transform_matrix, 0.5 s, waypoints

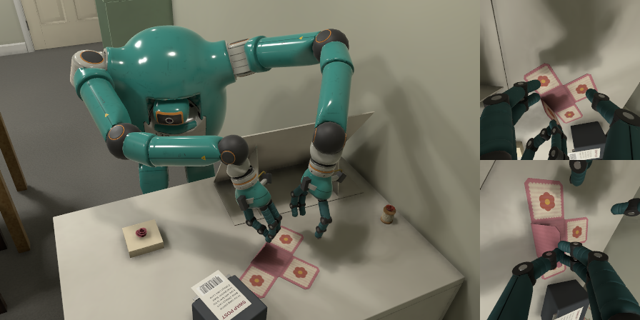R 623 177 84, 32 32 -89, 62 64 45, 0, tips 0 -2 144, 12 5 146, -12 5 146. L 608 283 96, 9 -12 -99, 97 23 6, 70, tips 0 49 146, 12 -38 147, -12 -39 147. Base. Camera 1301 -63 854, -77 19 -61, 22 98 2
right matrix: -0.713 0.624 0.319 0.623 0.701 0.636 0.323 0.177 -0.001 0.454 -0.891 0.084; gripper: 0.000; thumb: 0.000 -0.002 0.144; index: 0.012 0.005 0.146; middle: -0.012 0.005 0.146
left matrix: -0.223 0.971 0.092 0.608 0.965 0.233 -0.123 0.283 -0.141 0.061 -0.988 0.096; gripper: 0.070; thumb: 0.000 0.049 0.146; index: 0.012 -0.038 0.147; middle: -0.012 -0.039 0.147
base: 0.000 0.000 0.000

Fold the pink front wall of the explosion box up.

right matrix: -0.708 0.577 0.407 0.649 0.706 0.589 0.393 0.202 -0.013 0.566 -0.825 0.044; thumb: 0.000 0.000 0.143; index: 0.012 0.001 0.145; middle: -0.012 0.001 0.145
left matrix: -0.548 0.824 0.144 0.596 0.812 0.565 -0.145 0.315 -0.200 0.037 -0.979 0.114; gripper: 0.038; thumb: 0.000 0.029 0.146; index: 0.012 -0.024 0.147; middle: -0.012 -0.025 0.147
